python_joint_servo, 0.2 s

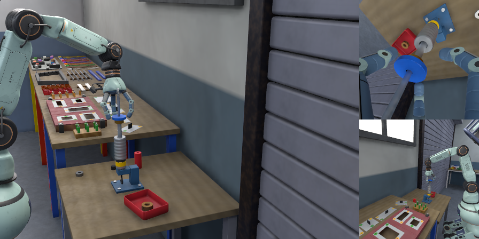R joints -3 5 101 -21 71 -3, 400 -62 303, -10 -33 -94, 96 22 -17, 73, tips 0 -45 147, 36 21 146, -40 23 147. Torso joints 166. Base. Camera -319 -1431 753, 57 77 -29, 80 -60 0
arm.servo_j([-0.051, 0.080, 1.768, -0.360, 1.241, -0.057])
arm.gripper.move(0.073)
arm.move_thumb(0.000, -0.045, 0.147)
arm.move_index(0.036, 0.021, 0.146)
arm.move_middle(-0.040, 0.023, 0.147)
torso.move(0.166)
base.move(0.000, 0.000, 0.000)

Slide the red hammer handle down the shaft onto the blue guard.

arm.servo_j([-0.074, 0.088, 1.757, -0.361, 1.251, -0.037])
arm.move_index(0.038, 0.022, 0.146)
arm.move_middle(-0.039, 0.022, 0.146)
